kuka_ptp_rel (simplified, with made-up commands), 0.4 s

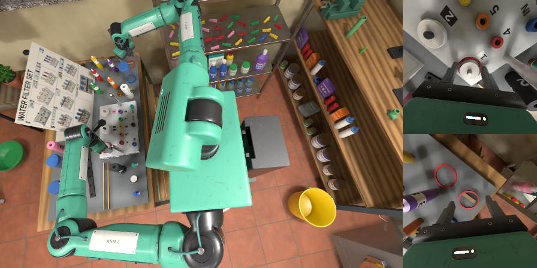R joints 96 94 -113 95 -98 65 -138, 453 -686 954, 15 -10 -98, -62 -78 -2, 75. L joints 83 -2 -98 77 -95 80 -56, 545 -147 953, -1 0 -100, -68 73 1, 58. Torso joints 718. Base. Camera 65 118 1836, -1 -31 -95, -100 8 -1

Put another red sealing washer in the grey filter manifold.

R: PTP_REL {A1 -1.17, A2 -0.58, A3 -0.79, A4 -0.06, A5 0.21, A6 -1.88, A7 0.68}
L: PTP_REL {A1 -0.09, A2 -0.07, A3 -0.06, A4 -0.18, A5 -0.03, A6 -0.07, A7 -0.10}
L: GRIP(53.0)
